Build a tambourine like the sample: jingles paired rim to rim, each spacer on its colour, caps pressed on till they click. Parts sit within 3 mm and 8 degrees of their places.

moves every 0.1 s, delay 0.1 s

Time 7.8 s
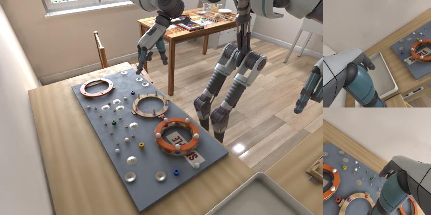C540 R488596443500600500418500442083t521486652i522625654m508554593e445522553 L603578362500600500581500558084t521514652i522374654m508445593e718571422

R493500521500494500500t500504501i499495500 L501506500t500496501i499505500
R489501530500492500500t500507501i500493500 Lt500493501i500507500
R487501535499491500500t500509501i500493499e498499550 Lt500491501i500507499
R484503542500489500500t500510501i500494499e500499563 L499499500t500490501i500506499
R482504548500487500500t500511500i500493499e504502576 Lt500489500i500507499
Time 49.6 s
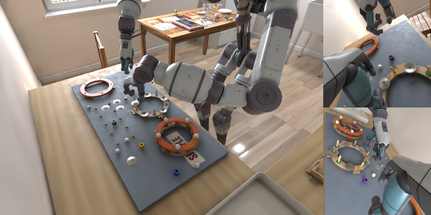C540 R451633497500600497489497401025t525526633i525590635m508555593e458537630 L464642447497600501578503437023t524472633i525412636m508446591e591607398

R474501455500485500500 L527484458
R473501454500485500500 L529489458
R473501455500484500500 L529491458
R474503455500484500500e486515448 L529493458e533484483
R473506455499484500500e489518446 L528496458501501499500
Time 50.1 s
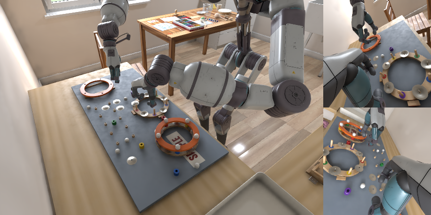C540 R438633474501600498515498401025t525526633i525590635m508555593e448538605 L478634427497600501578503437025t524473633i525410635m508446593e607600388

R474510454500485500500 L524498463
R475514457500485500500 L520500469
R479520463500486501500 L515500477
R482524472500487501500 L512499481
R490523483500491501500 L507499490
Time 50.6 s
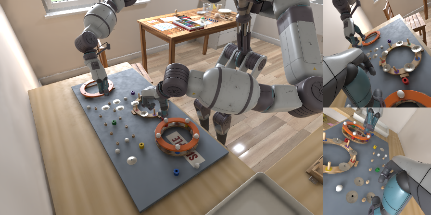C540 R425639452502600498542497409025t525526633i525590635m508555593e445551576 L490633409498600502577503436025t524473633i525410635m508446593e620594383

R495517493500494501500e503510483 L503500496
R499509499
hold
hold
hold
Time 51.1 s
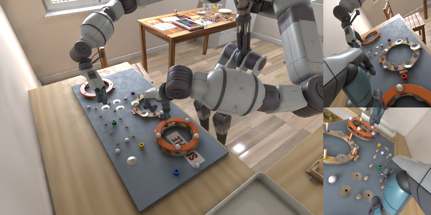C540 R422646447502600498550497414025t525526633i525590635m508555593e446557566 L492633407498600502577503436025t524473633i525410635m508446593e622593382

R500507500
R501515500
R502524500
R502527500e503514495 L500500500
R501524500e503511495
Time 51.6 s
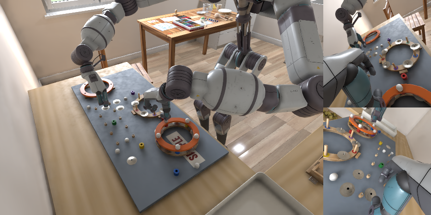C540 R423651447502600498550498414025t525526633i525590635m508555593e447560565 L492633406498600502577503436025t524473633i525410635m508446593e622593382

R500518501e503508496
R500510500
R500507500t500502500i500498500
Rt499505500i500495500
R500503500500499500500
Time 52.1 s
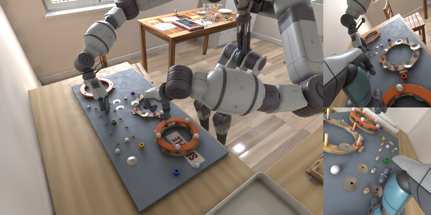C540 R423659447502600498550497414025t525526633i525589635m508555593e448564563 L492633407498600502577503436025t524473633i525410635m508446593e622593382

Rt500504500
R500503501500500500500i500495500
R500503502t500502500
Rt500502500i500495500
Rt500501500i500499500
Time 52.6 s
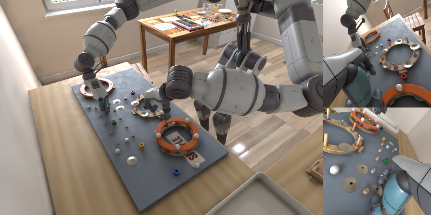C540 R423659447502600497551497414017t524532633i525584635m508555593e448564563 L492633406498600502577503436025t524473633i525410635m508446593e622593382

Rt500500499i500498500m500500499
Rt501502499i501496499m500500496 L499500499
R500502501t501503499i501495499 L496500494500501500500
R500501502m500500496 L491500486500502500500
R500498501t501505499i501494499m500500496 L483500473500503500500
R500495501m500500496 L477500462500504500500
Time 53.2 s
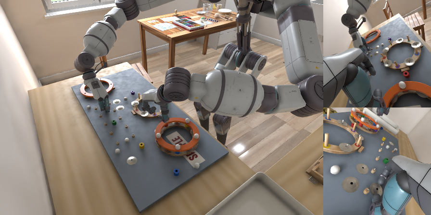C540 R423659447502600497551497414017t524532633i526584635m508555588e448564563 L490633403498600502576503435025t524473633i525410635m508446593e620593382

R500491500i501494498m500500496 L471502454499505500500
R500489500500501500500t500506498m500500496 L470504451499505500500
R503483498500503500500 L469507450499505500500
R508477497500504500500i501494498m500500496e495482510 L470511451499505500500
R516473494500505500500e494477511 L473519456499505500500
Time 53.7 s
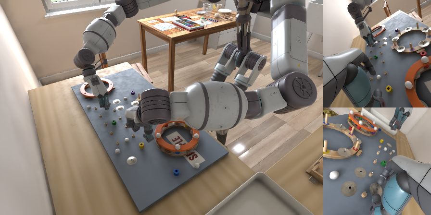C540 R424653447501600498548497412017t524532634i526583635m508555582e447562566 L475635379498600503570503428025t524473633i525410635m508446593e601590383

R526476492500506500500 L478525464499505500500
R534482490500506500500m500501498 L487525477498504500500
R537488489500506500500 L494519489
R539494488500506500500e498484500 L499511497
R540497488499506500500e497483494
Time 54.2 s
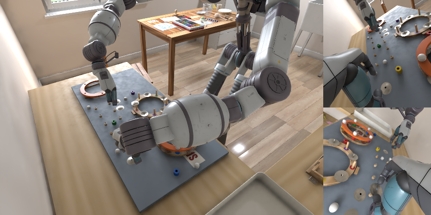C540 R439644442501600498539498408017t524532633i526583636m508556579e445551570 L467646366498600503565503424025t524473633i525410635m508446593e583588387

R540498487499506499500
R540501488500506499500
R539500488500506500500
R538499488499506500500e499477481
R539502488499506500500e500478477 L500501500
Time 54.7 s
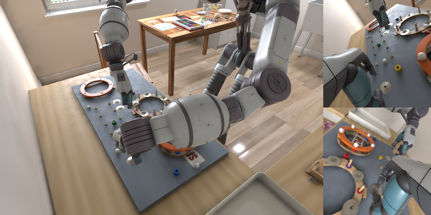C540 R459644436500600498528498404017t524532633i526583636m508556578e443542565 L467646366498600502565503424025t524473633i525410635m508446593e583588387

R538505488500506500500
R531512490500506500500
R520517494500505500500 L500500500
R510517498500503499500
R503512499
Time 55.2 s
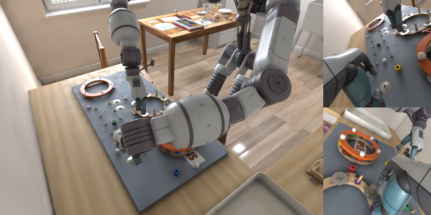C540 R475649432500600498519498402017t524532633i526583636m508556578e444539555 L467646365498600502565503424025t524473633i525410635m508446593e583588387

hold
R500502500
hold
hold
R501502501 L499508501e499499501
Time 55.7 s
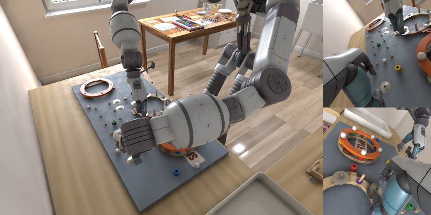C540 R475651432501600498518497402017t524532633i526583636m508556578e444542555 L467646365498600502565503424025t524473633i525410635m508446593e583588387

R501503501 L499516502
R501504501 L499524503
R500505500 L500529502
R500504500 L500525501
R500503500 L500517499
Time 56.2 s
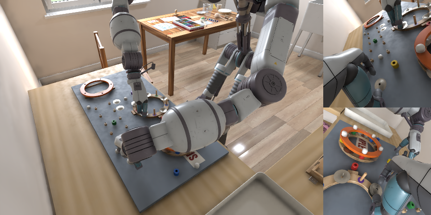C540 R475653432501600498518497402017t524532633i526583636m508556578e445543555 L467656367498600502565503424025t524473633i525410635m508446593e581590390

R500502500 L500510500
R500503500 L500508501t500498500i500501500
R500503500e500501499 Lt500495500i500505501
R500504500e500501499
Re500500499
